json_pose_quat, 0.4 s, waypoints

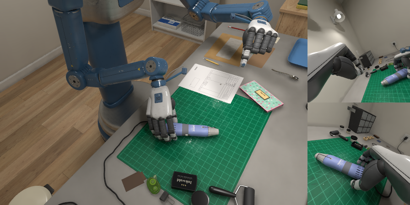R 608 -314 31, 30 2 -95, 45 -89 13, 76, tips 22 18 176, 30 115 178, 6 116 178, -18 116 173, -39 118 155. L 758 -28 260, 10 -73 -68, -30 63 -72, 0, tips 21 -56 177, 24 -74 178, 9 -62 99, -14 -58 88, -31 -56 80. Camera 915 -779 807, -45 51 -73, 80 59 -8
{"right": {"position": [0.608, -0.314, 0.031], "rotation": [0.029, 0.959, 0.237, 0.150], "gripper": 0.076, "thumb": [0.022, 0.018, 0.176], "index": [0.030, 0.115, 0.178], "middle": [0.006, 0.116, 0.178], "ring": [-0.018, 0.116, 0.173], "little": [-0.039, 0.118, 0.155]}, "left": {"position": [0.758, -0.028, 0.260], "rotation": [0.014, 0.162, -0.902, 0.400], "gripper": 0.000, "thumb": [0.021, -0.056, 0.177], "index": [0.024, -0.074, 0.178], "middle": [0.009, -0.062, 0.099], "ring": [-0.014, -0.058, 0.088], "little": [-0.031, -0.056, 0.080]}}

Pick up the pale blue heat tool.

{"right": {"gripper": 0.061, "thumb": [0.022, 0.025, 0.176], "index": [0.030, 0.107, 0.178], "middle": [0.006, 0.107, 0.178], "ring": [-0.018, 0.107, 0.173], "little": [-0.039, 0.110, 0.155]}, "left": {"thumb": [0.021, -0.059, 0.176], "index": [0.024, -0.070, 0.177], "middle": [0.009, -0.062, 0.098], "ring": [-0.014, -0.059, 0.086], "little": [-0.030, -0.057, 0.078]}}
